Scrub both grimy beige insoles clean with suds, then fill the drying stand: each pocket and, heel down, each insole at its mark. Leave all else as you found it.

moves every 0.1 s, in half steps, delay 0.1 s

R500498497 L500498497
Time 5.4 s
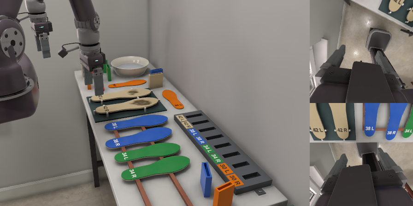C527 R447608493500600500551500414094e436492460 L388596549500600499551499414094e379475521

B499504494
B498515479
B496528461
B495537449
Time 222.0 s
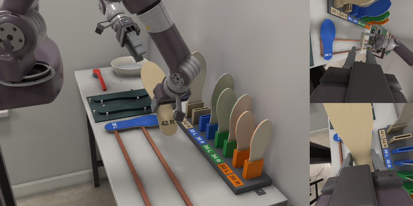C527 R507612466478577560594500535056e478513428 L489582497549563440522424439034e439480527

hold
R497498500
hold
R498498503 L496498502
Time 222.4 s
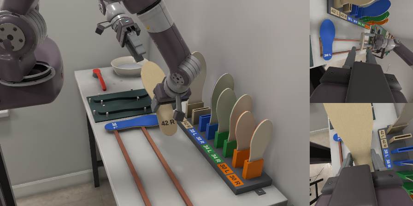C527 R507612466478577560594500535056e478513428 L489582498549562439522424439034e439480527

hold
R499498502
hold
hold
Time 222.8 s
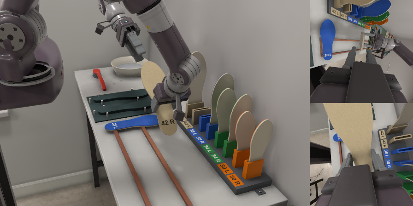C527 R507612467478577560594500535056e478513428 L489582498549562439522424439034e439480527

B500499500
B504492500
B509478500
L502500494 B515464500
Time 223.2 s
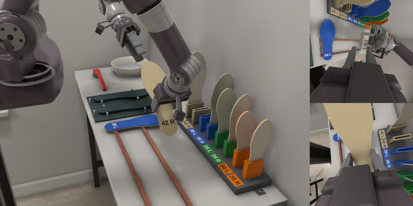C527 R507612467478577560594500535056e479513427 L489582498549562439522424439034e440480526

B519454500
B521451500
B520454500
B516463500
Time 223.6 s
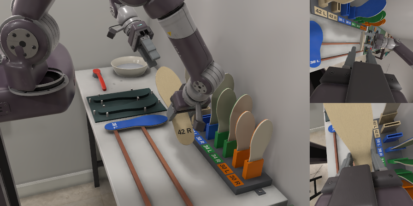C527 R521612451478577560594500535056e492513413 L503582482549563440522424439034e453480512

B509477500
hold
hold
hold
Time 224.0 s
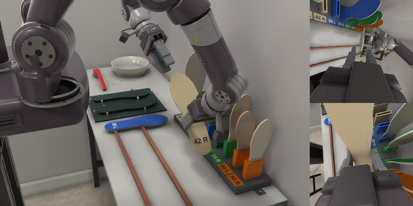C527 R530612442478577560594500535056e499513405 L511582473549563440522424439034e460480504

hold
hold
hold
hold
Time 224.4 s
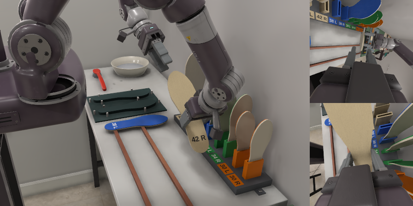C527 R529612444478577560594500535056e499513405 L510582475549562439522424439034e460480504

hold
hold
hold
L509508489
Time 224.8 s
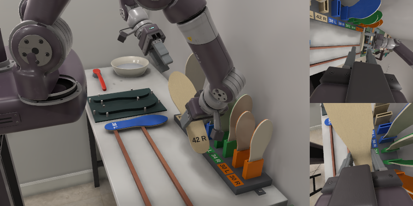C527 R528612443478577560594500535056e499513405 L510582474549562439522424439034e460480504

L520518477502498501500
L525524471
L523524470501498498500
L521524473501498498500
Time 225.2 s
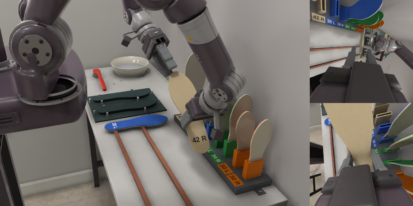C527 R529612443478577560594500535056e499513405 L514586471549563440523424439034e464483501

L519524475
L517522478
L515520481
L507510488
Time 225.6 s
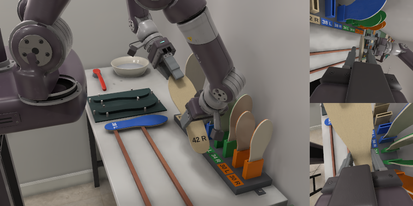C527 R529612443478577560594500535056e499513405 L519591465550563441523425439034e469488497

hold
hold
L496498502500500500466
hold
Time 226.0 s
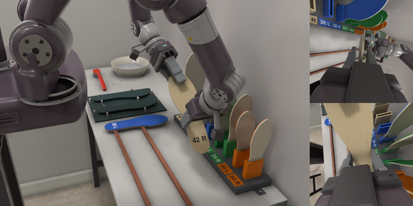C527 R529612443478577560594500535056e499513405 L520593463550563441523425439034e471489496

hold
hold
hold
hold
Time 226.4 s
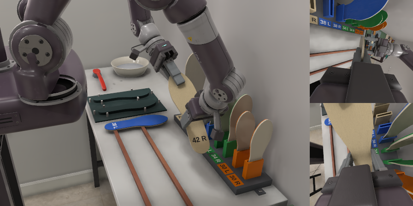C527 R529612443478577560594500535056e499513405 L520593464550563441523425439009e471489496

R497498500500500500515
hold
hold
hold
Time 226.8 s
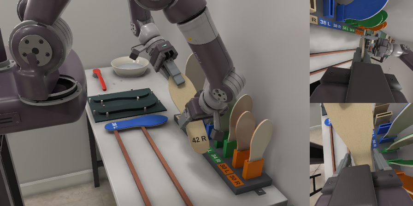C527 R529612443478577560594500535071e499513405 L520593464550563441523425439009e471489496

hold
hold
R503482487496500499500 L499494514506500502500
R507470475491500496500 L504486528515500504500
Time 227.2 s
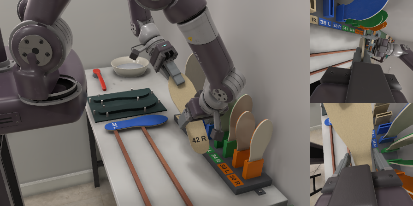C527 R529612443478577560594500535071e499513405 L520593464550564441523425438009e471489496

R507476478479500491500 L506468538526500509500
R503494487469500488500 L511450541533502513500
R502502491463498486500 L513442545537502514500
R500502493463498486500 L516440548537500514500
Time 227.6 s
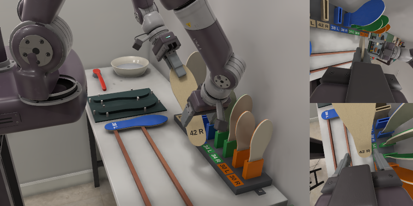C527 R530608439482586549594500534071e496507406 L521587470545575452527437427009e464481495

R500502493463500486500 L518440549536500512500
R502502491463500486500 L521442549536500512500
R502500491463500486500 L525450547539498512500
R502498494464500488500 L533462546540498513500
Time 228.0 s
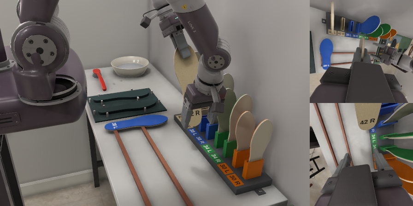C527 R531609437491597524594500535071e492501412 L525575480537589472531460414009e455474493

R502498494470500490500 L548482542539500512500
R501498496479500491500 L558500537537500511500
R500500497488500496500 L554506529531498509500
L540504520525498507500
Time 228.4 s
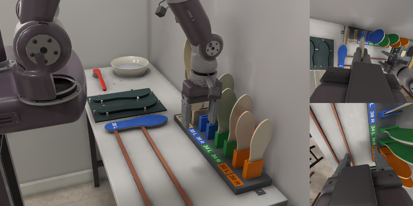C527 R531609436499600504594500535071e490499418 L533570488529596494533485407009e460477490

L519500512
L504498505504500501500
hold
hold
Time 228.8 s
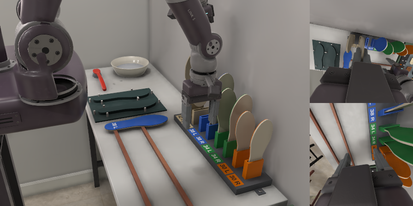C527 R532609436500600500594500535071e490499419 L540571492525597508534499406009e465481488

L498504499502500497500
R500498500 L498506496505500494500
L498508496
L497508498
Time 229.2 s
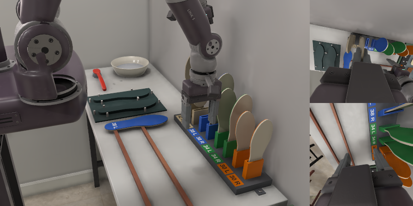C527 R532609436500600500594500535071e490499419 L540572492527596510534500406009e465481488

L497510500
L496512502
L496514502
L497514500
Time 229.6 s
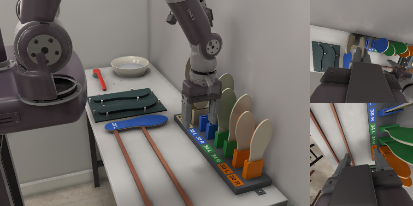C527 R532609436500600500594500535071e490499419 L540574492527596510534501406009e466482488

L497514500
L499512502500500500500
hold
hold
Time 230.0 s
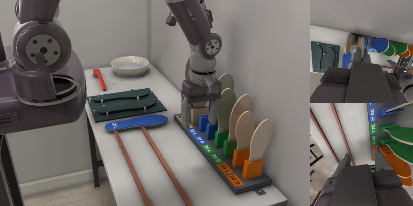C527 R531609435500600500594500535071e490499419 L540575491528596510534500406009e466482488

L496496505
L496484505
L496478502
L497474500
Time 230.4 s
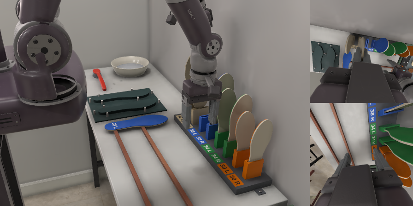C527 R532609436500600500594500535071e490499419 L540574492527596510534500406009e465481488

L496480499
hold
hold
hold
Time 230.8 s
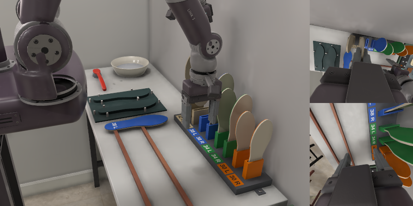C527 R532609436500600500594500535071e490499419 L540571492528596510534500406009e464480488

hold
hold
hold
hold
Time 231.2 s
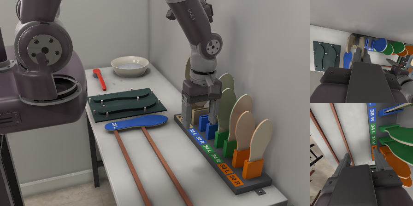C527 R532609436500600500594500535071e490499419 L540571492527596510534500406009e464480488

hold
hold
L500502500
L503504500
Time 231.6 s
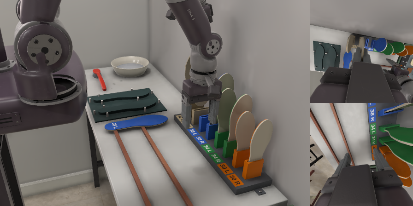C527 R532609436500600500594500535071e490499419 L540571492528596510534500406009e464480488

L503508500
L500510500
L497514500
L497514500
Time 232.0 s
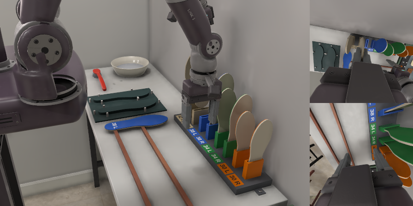C527 R532609436500600500594500535071e490499419 L541572492527596510534500406009e465481488

L497514500
L497514500
hold
hold
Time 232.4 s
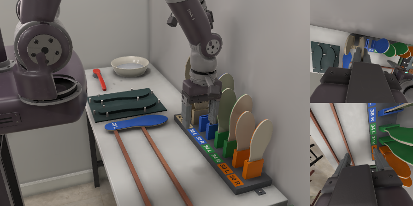C527 R532609436500600500594500535071e490499419 L541576492527596510534500406009e467483488

hold
L497516500
L498536499
L498548499
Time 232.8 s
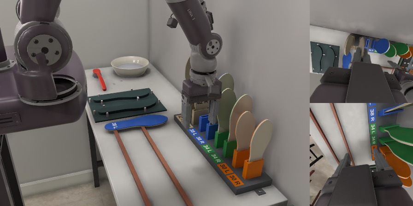C527 R532609436500600500594500535071e490499419 L541577492528596510534500406009e467483488

L497548500
L497536500
L497526500
L497516500
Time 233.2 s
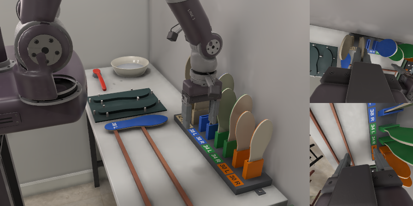C527 R532609436500600500594500535071e490499419 L541587492527596510534500406009e471487487

L497508500
L497502500
hold
hold
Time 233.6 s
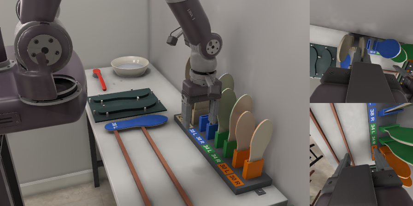C527 R532609436500600500594500535071e490499419 L541590492528596510534500406009e472489487

L497498500500500500519
hold
hold
hold
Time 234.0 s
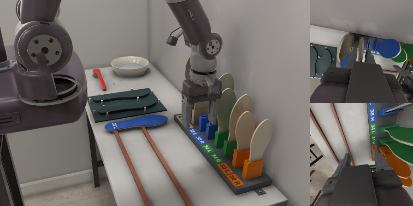C527 R532609436500600500594500535071e490499419 L541590492527596510534500406028e472489487

hold
hold
hold
hold
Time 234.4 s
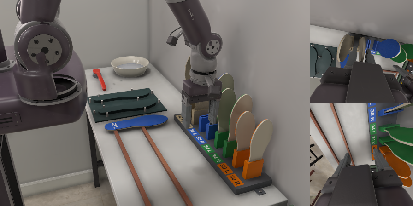C527 R532609436500600500594500535071e490499419 L541590492527596510534500406028e472489487

hold
hold
hold
R484504511498510499500 L491474498
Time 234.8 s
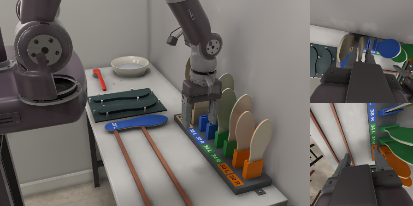C527 R532609436500600500594500535071e490499419 L541590492527596510534500406028e472489487

R472512524500520500500 L484448495
R459516537500528500500 L479426494
R453520545500534500500 L479414494
R452522549501538498500 L487404497
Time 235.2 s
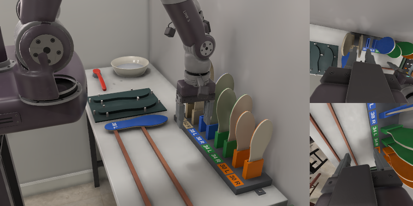C527 R527612440500600500597500523071e488500422 L539581491528596510534500406028e467483487

R449522549500540500500 L496400499
R449522549500538500500 L498414499
R451522548502538501500 L498438499
R449524547502538501500 L498466499
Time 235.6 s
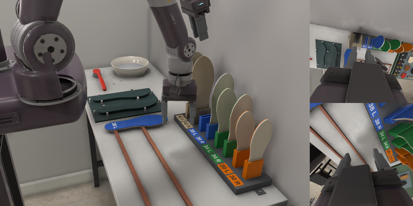C527 R517616450500600499600500494071e485502429 L537562490528596510534500406028e459476487

R451524548502538501500
R451522548501538498500 L497498500
R451522548501538498500
R451522548502538501500
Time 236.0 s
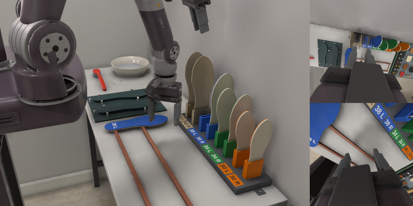C527 R507622460500600499594499467071e481505436 L537558490527596510534500406028e457475487

R451524548502540501500
R451524548502540501500
R451524548502538501500
R452522549502538501500
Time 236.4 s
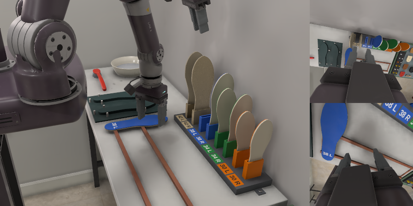C527 R496627470500600499581499441071e476509444 L537558490527596510534500406028e457475487

R451522548502538501500
R449522549503538500500
R451522548503538500500
R451522548500538500500
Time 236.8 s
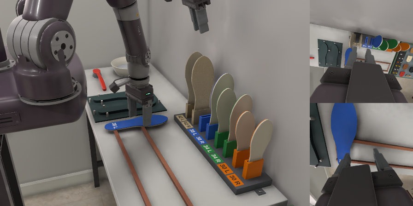C527 R486632481500600499562499421071e471514452 L537558490527596510534500406028e457475487

R452522546502536501500
R461518538502530501500
R472514527502522501500
R485506513502512501500
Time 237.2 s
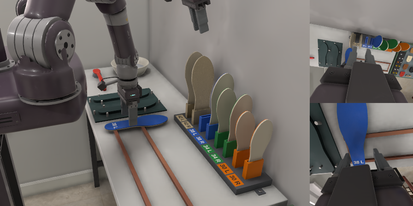C527 R477637490500600499539499408071e465520458 L537558491527596510534500406028e457475487

R494502505
hold
R498498499500500500500
hold
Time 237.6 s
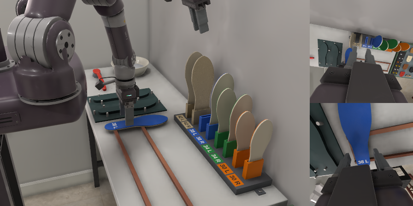C527 R475638492499600500534500406071e464521459 L537558491527596510534500406028e457475487

hold
hold
hold
R500500497 L500498497
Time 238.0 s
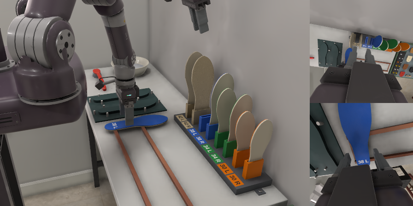C527 R475638492499600499534500406071e464521459 L537558491527596510534500406028e457475487

R501500496
L500498497
hold
hold
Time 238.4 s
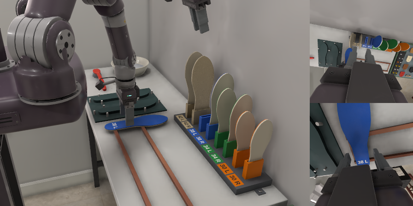C527 R475638492499600499534500406071e464521459 L537558490527596510534500406028e458475487

R499512502501500498500
R500524503
R500528503
R502526501
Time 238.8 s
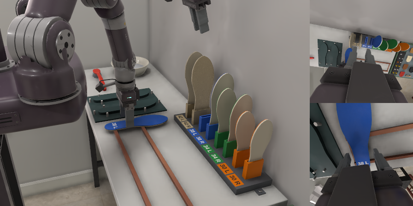C527 R475640492500600500534500406071e464524460 L537558490527596510534500406028e458475487

R500516497
hold
hold
R498498499500500500476
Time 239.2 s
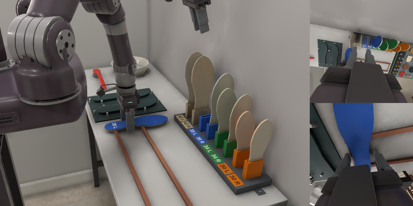C527 R475645492500600500534500406071e465527461 L538558490527596510534500406028e458475487

hold
hold
hold
hold
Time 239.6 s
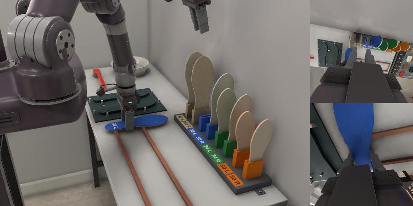C527 R475644492500600500534500406051e465527461 L537558490527596510534500406028e458475487

R498498499501500498495
hold
R498498499500500500500
hold
